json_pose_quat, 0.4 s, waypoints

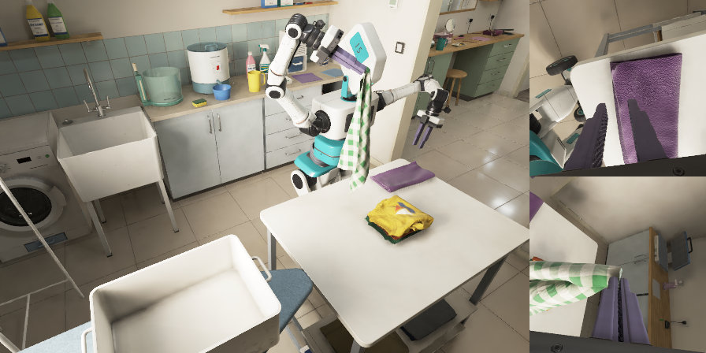R 368 -326 643, 63 59 -50, 66 -8 74, 2. L 340 258 144, -4 -20 -98, 98 -20 0, 28. Base. Camera 1058 -1193 952, -68 45 -57, 57 82 -3
{"right": {"position": [0.368, -0.326, 0.643], "rotation": [0.069, 0.542, 0.676, 0.495], "gripper": 0.002}, "left": {"position": [0.340, 0.258, 0.144], "rotation": [0.066, 0.771, 0.628, -0.081], "gripper": 0.028}, "base": [0.000, 0.000, 0.000]}

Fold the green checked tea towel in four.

{"right": {"position": [0.368, -0.318, 0.641], "rotation": [0.027, 0.606, 0.623, 0.494], "gripper": 0.001}, "left": {"position": [0.343, 0.240, 0.162], "rotation": [0.114, 0.764, 0.624, -0.115]}}
